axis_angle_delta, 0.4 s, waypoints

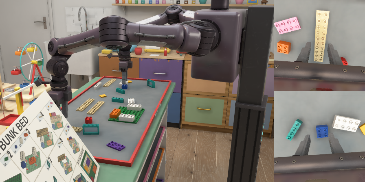R 602 -185 59, 0 0 -100, 33 -94 0, 44. L 569 399 61, 0 0 -100, 19 -98 0, 40. Base. Camera -184 1219 530, 43 -85 -32, -89 -45 0

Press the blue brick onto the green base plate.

right position: 0.0 0.0 0.0; rotation: 0.35 0.40 -0.85 0.5
left position: 0.1 0.2 0.0; rotation: 0.45 -0.47 0.76 0.3
base: 0.0 0.1 0.0
